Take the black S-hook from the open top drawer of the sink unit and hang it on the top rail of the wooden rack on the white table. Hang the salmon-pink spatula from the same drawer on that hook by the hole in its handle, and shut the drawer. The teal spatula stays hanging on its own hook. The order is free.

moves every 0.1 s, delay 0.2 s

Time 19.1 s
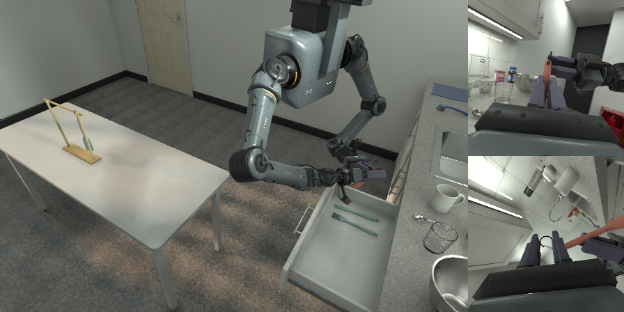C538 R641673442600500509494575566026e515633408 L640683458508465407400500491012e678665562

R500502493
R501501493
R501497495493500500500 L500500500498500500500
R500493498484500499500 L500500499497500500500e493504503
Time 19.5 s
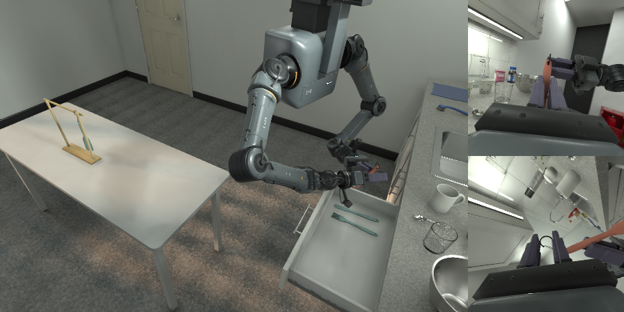C538 R642674439600500509494575566026e515633407 L640683458508465407400500491013e678665562

R499490499478500498500 L500501498497500500500e491506505
R500488501475500498500 L500501499496500499500e491506503
R500487502472500497500 L500501499495500499500e490506501
R500485503469500497500 L500501498495500500500
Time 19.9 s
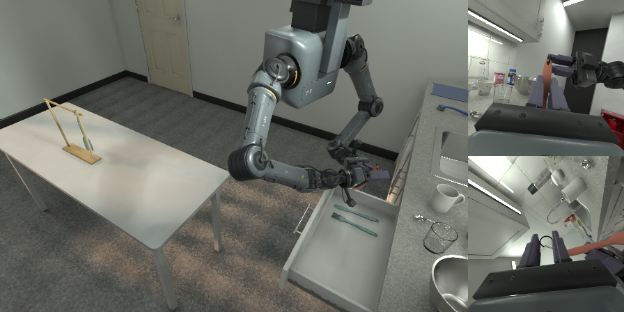C538 R642671438600500509495587549026e514630406 L640683457508461408400499491015e676667563

R499485506466500497500 L500501498495500500500e488507500
R500485508465500497500 L500500498494500499500e486508501
R500487510465500497500 L500500498494500499500
R499488511465500497500e504494497 L501501498495500500500e486507498
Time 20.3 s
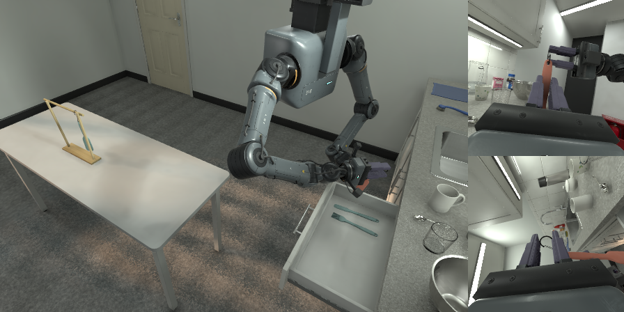C538 R642664440600501509500600497026e514627405 L640683456508453412400500491016e671670563

R499490512466500497500 L501501498495500500500e485507500
R499492514467499497500 L500501498495500500500e485507499
R499494513470499497500 L499500498495500500500e486507498
R499496512473500497500 L500500498496499499500e488506498
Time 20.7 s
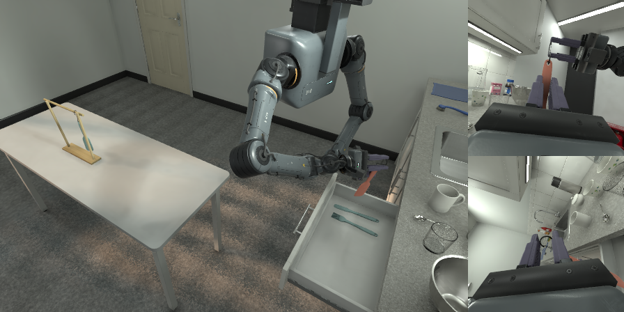C538 R641660444600501509503588453026e515624404 L640684456507447416400500491016e665673563

R499497511477500498500 L500501499497500500500
R499498509481500498500 L501501499497500500500e490503500
R500499505489500499500
R500500502
